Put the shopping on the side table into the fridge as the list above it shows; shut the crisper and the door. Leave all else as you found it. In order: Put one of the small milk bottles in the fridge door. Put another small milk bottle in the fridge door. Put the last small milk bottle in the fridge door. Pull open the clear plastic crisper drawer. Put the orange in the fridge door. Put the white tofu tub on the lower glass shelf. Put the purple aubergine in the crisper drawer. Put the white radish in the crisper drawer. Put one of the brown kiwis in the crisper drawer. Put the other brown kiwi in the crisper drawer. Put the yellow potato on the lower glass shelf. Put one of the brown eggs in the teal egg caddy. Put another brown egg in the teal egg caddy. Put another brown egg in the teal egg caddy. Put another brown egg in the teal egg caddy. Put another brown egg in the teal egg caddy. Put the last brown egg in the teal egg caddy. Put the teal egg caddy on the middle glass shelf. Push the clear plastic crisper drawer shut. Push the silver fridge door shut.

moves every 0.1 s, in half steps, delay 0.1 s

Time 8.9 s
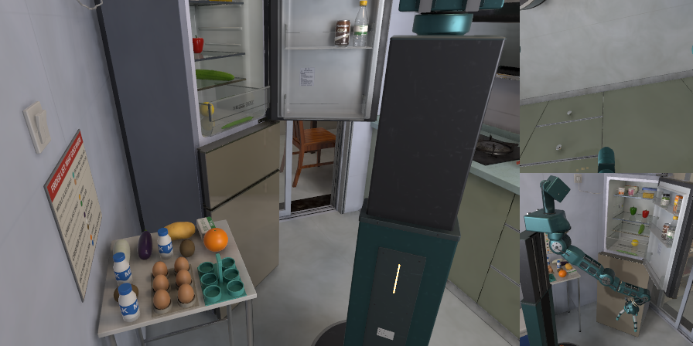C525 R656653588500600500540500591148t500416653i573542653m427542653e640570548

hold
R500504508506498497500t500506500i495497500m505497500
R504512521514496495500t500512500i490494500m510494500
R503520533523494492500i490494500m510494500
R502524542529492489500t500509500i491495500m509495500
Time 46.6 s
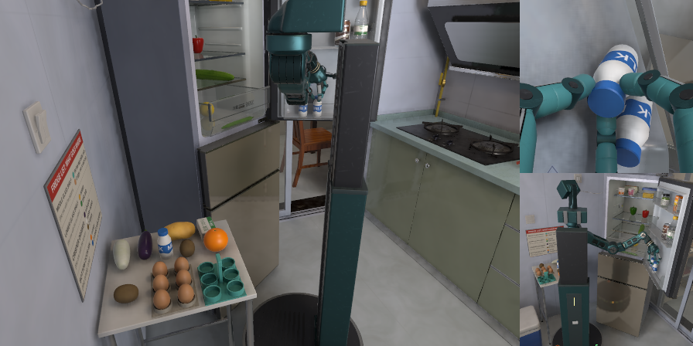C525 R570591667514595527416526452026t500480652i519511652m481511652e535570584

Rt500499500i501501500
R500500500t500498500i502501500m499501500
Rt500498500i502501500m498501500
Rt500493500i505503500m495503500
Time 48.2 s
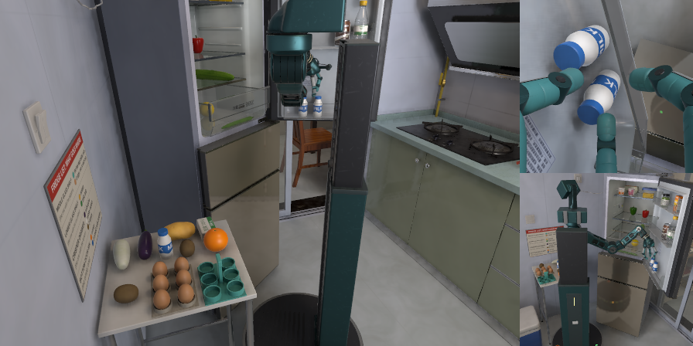C525 R558583657516597520421525443046t500469653i527516653m473516653e529572584

R411538444480478494500
R411540444482478495500
R414542444482478495500
R415542442482476495500
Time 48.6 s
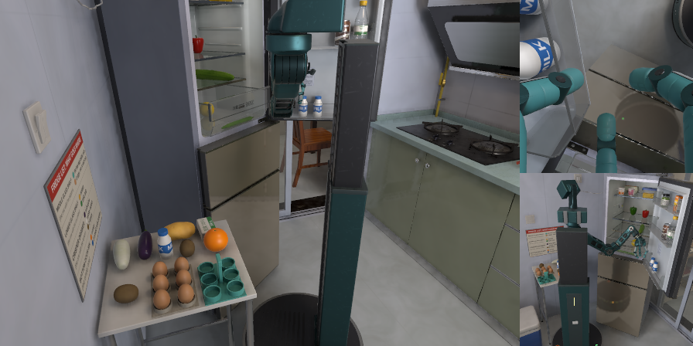C525 R539590644519598509433520429046t500469653i527516653m473516653e517582578

R414540441485476495500
R415540440487476498500
R417540438487476498500
R418538437489476500500
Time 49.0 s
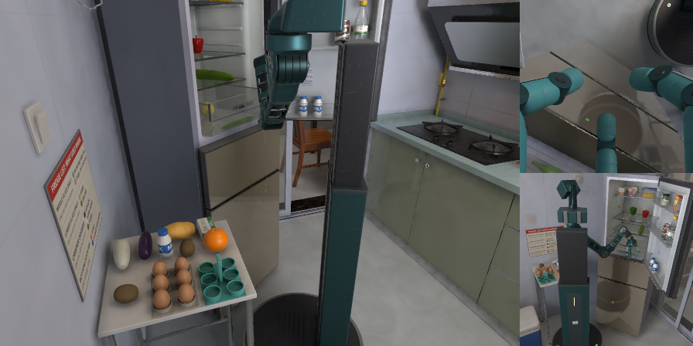C525 R520599631521598502448513416046t500469653i527516653m473516653e508592569

R420538435489476500500
R421538434492474500500
R421536431492474500500
R423536430493474501500
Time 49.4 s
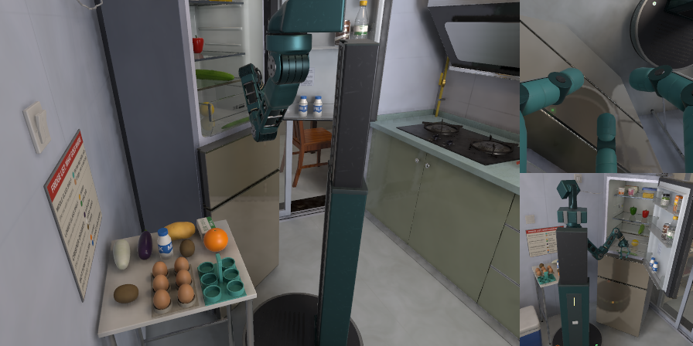C525 R503608617522597499465507407046t500469653i527516653m473516653e500600558

R426536427494472500500
R426534424496470501500
R427532423496470501500
R430530420496470501500
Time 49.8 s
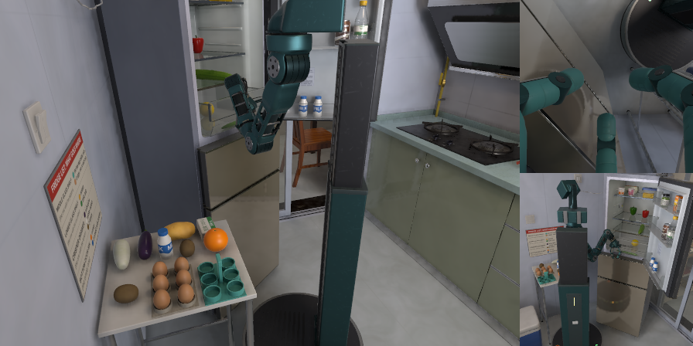C525 R486615601523597500485504401046t500469653i527516653m473516653e496607545

R433530417497470503500
R436528415497472503500
R439526412496472504500
R440526411496472504500
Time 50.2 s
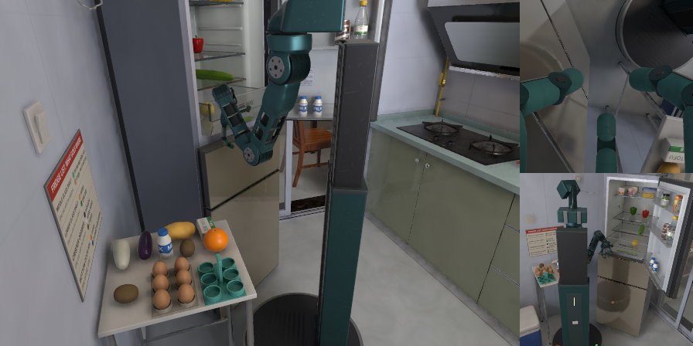C525 R471622583521598504508502400046t500469653i527516653m473516653e495612531

R445524409496474507500
R446522408496474507500
R446524408496472507500
R445524406496472507500
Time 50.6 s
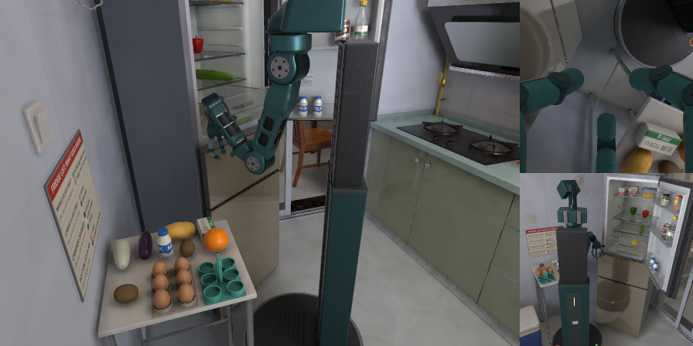C525 R459627563517598505528500404046t500469653i527516653m473516653e497615520

R446524405495470510500
R447524407495470510500
R450524407495468510500
R452524405497468511500
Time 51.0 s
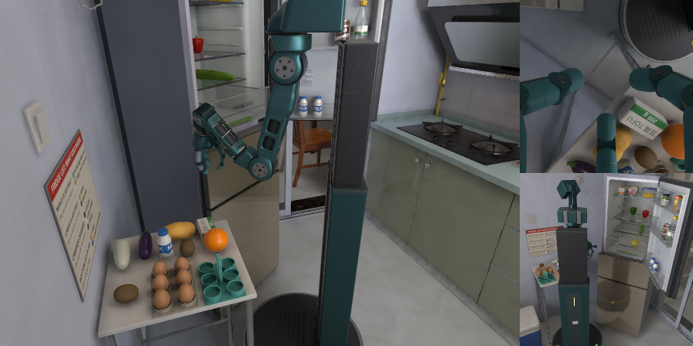C525 R447632543510599506549501413046t500469653i527516653m473516653e500616512

R453522404498468513500
R455520403497468514500
R456520401497468514500
R460518400497468514500
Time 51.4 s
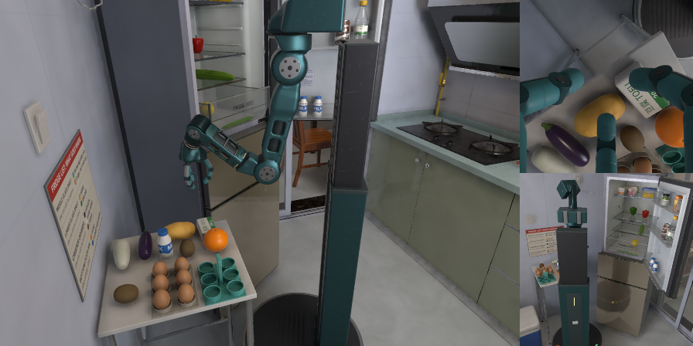C525 R435638519499600506570505429046t500469653i527516653m473516653e504617506

R463514397497468517500
R466512397497468520500
R469512397497466520500
R473510396497466520500
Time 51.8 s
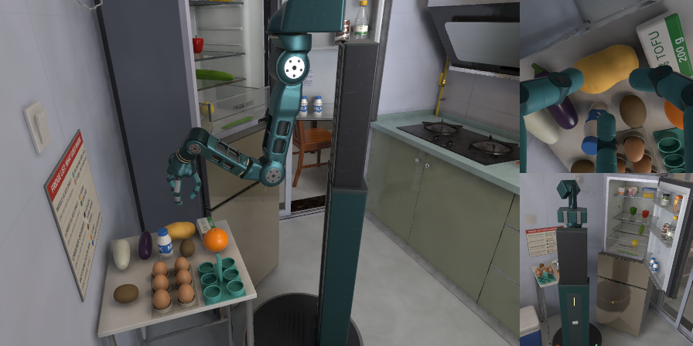C525 R428640500487599504583513446046t500469653i527516653m473516653e505618504

R479508402498470518500
R483504412497474517500
R486502427497478514500
R490502446497482511500
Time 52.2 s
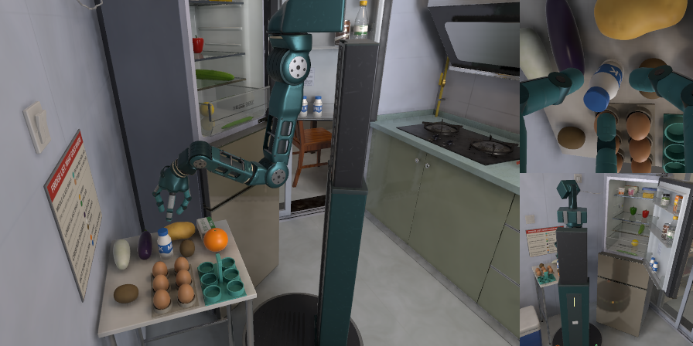C525 R422642476473596497591525467046t500469653i527516653m473516653e507618501

R495500472498490507500
hold
R500500500
hold
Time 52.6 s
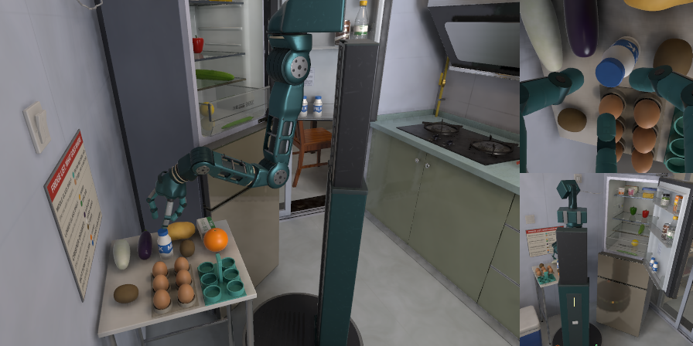C525 R421642470469595495592529473046t500469653i527516653m473516653e507618501

R499504501
R496522501
R493540498
R490544498
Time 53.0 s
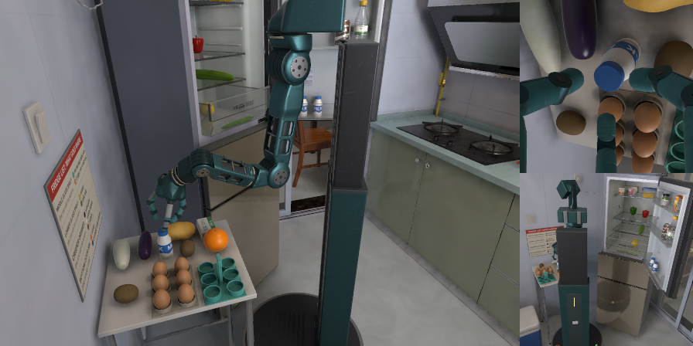C525 R420647470469595495592528473046t500469653i527516653m473516653e508618501

R492538500t500504500i498499500m503498500
R493530498t500506500i496497500m505497500
R496522498t500506500
R497512500t500506500i496497500m505497500
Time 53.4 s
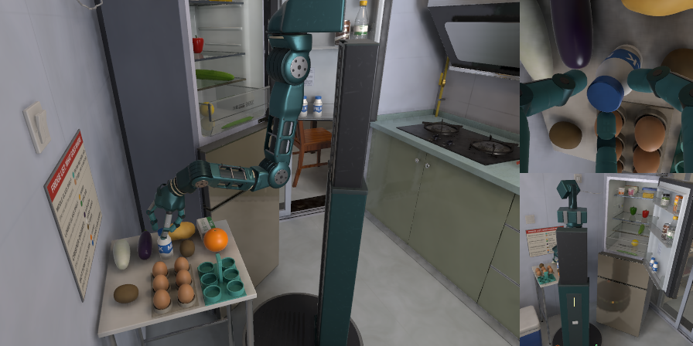C525 R419653470469595495592528473039t500473653i525514653m476514653e508618501

Rt500506500i496497500m505497500
Rt500506500i496497500m505497500
Rt500501500i496497500m501499500
Rt500500499i498499500
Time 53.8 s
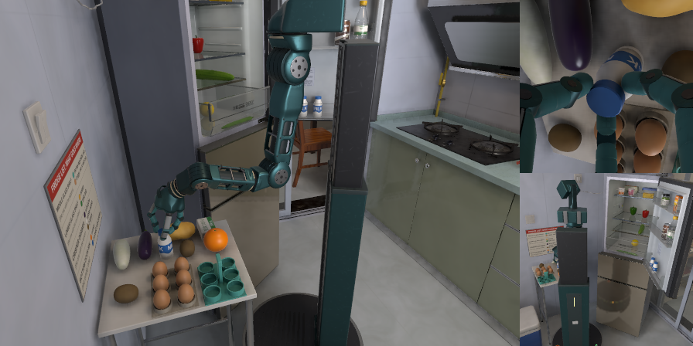C525 R419654470469595495592529473030t500478654i521512653m480512653e508618501

Rt500507497i494496497m508495496
Rt500513495i489494494m514492493
Ri489493494
hold
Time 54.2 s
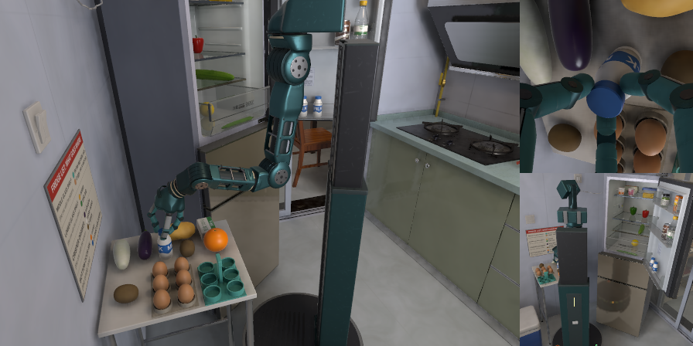C525 R419654470469595495592529473027t500479653i519511652m480511653e508618501

Rt500510496m513492494
R499498501
R494486508497506503500
R490468518494512503500
R485450534491518505500
